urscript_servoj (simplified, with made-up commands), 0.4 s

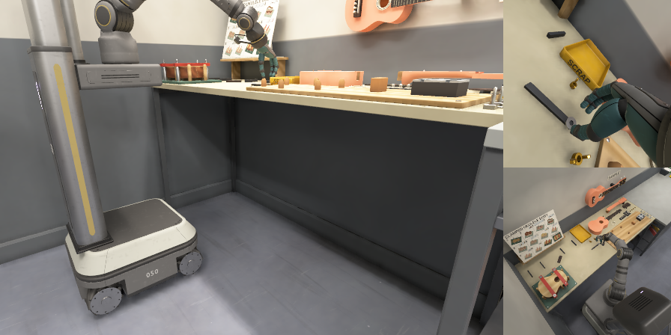R joints 58 49 21 81 23 27 -66, 519 -313 848, 1 0 -100, 100 0 1, 31, tips 13 17 105, 20 61 105, 6 61 105. Torso joints 527. Base. Camera -286 -1228 877, 58 74 -32, 78 -62 -1
servoj([1.0042, 0.8595, 0.3747, 1.4147, 0.4024, 0.4684, -1.1467])
rq_move(156)
set_thumb([0.013, 0.017, 0.105])
set_index([0.020, 0.061, 0.105])
set_middle([0.006, 0.061, 0.105])
set_torso([0.527])
set_base([0.000, 0.000, 0.0000])

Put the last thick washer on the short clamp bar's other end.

servoj([1.0049, 0.9318, 0.3785, 1.3863, 0.3997, 0.4431, -1.1700])
rq_move(157)
set_thumb([0.013, 0.018, 0.104])
